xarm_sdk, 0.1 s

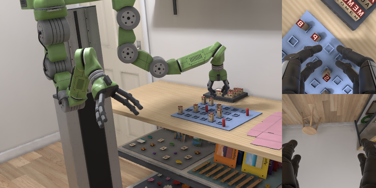R 567 -239 1083, 71 0 -71, 0 100 0, 126, tips 18 -74 147, 18 74 147, -18 74 147, -18 -74 147. L 270 603 891, -20 21 -96, 71 70 0, 28, tips 18 22 147, 18 -22 146, -18 -22 147, -18 22 146. Base. Camera 1615 -940 1518, -76 58 -28, 63 77 -10
right.set_servo_cartesian([566.7, -238.6, 1082.6, -179.7, 44.9, -179.8])
right.set_gripper_position(850)
right.move_thumb(18.4, -73.8, 146.7)
right.move_index(18.4, 73.7, 146.7)
right.move_middle(-18.4, 73.7, 146.7)
right.move_ring(-18.4, -73.7, 146.7)
left.set_servo_cartesian([269.7, 603.4, 890.8, 179.9, -16.7, 134.6])
left.set_gripper_position(189)
left.move_thumb(18.4, 22.3, 146.8)
left.move_index(18.4, -21.7, 146.5)
left.move_middle(-18.4, -22.3, 146.9)
left.move_ring(-18.4, 22.4, 146.2)
base.move(0.0, 0.0, 0.0)

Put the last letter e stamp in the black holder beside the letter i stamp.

right.set_servo_cartesian([566.6, -238.7, 1082.6, -179.9, 44.9, -179.9])
left.set_servo_cartesian([318.4, 555.8, 889.9, 180.0, -16.6, 117.1])
left.move_index(18.4, -21.6, 146.5)
left.move_middle(-18.4, -22.4, 147.0)
left.move_ring(-18.4, 22.0, 146.2)
base.move(-0.2, 0.0, 0.0)
